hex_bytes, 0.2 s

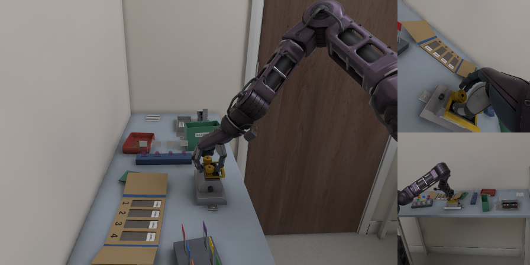R 39 386 634, 1 100 0, -100 1 7, 32, tips 13 17 104, 20 61 105, 5 61 105, -8 34 52, -18 33 48. Base. Camera 476, 1 41 91, 100 -3 0

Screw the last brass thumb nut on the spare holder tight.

8058027F57F97F42489B880080080080080080080080080080080080F800800800800800800
